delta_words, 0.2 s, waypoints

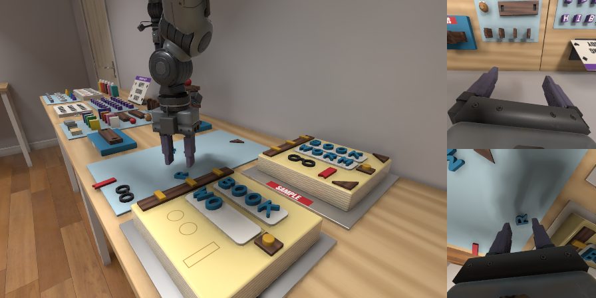R -107 233 493, 0 100 0, 97 0 -25, 44. L -307 20 1225, 0 100 0, -50 0 87, 94. Base. Camera 287, 0 39 92, 100 1 0

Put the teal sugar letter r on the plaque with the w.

R down 12 tipaway 0
